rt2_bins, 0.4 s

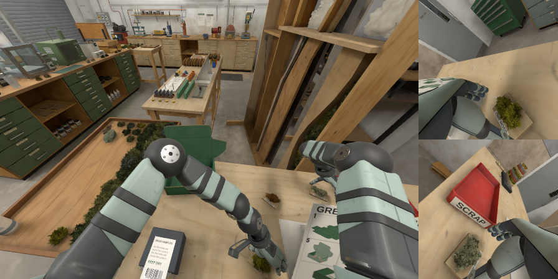R 458 -537 53, -1 0 -100, -52 -85 1, 81, tips 12 -11 103, 18 88 105, 4 90 106, -10 90 102. L 205 -187 50, 1 -1 -100, 60 80 0, 81, tips 12 10 103, 18 -89 104, 4 -90 105, -11 -90 102. Base. Head 0 43. Camera 137 -3 665, 73 0 -68, 0 -100 0

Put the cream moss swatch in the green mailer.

0 128 128 112 128 128 128 0 128 128 128 128 128 128 128 128 128 128 128 128 126 130 111 128 128 128 0 128 128 128 128 128 128 128 128 128 128 128 128 128 128 128 128 128
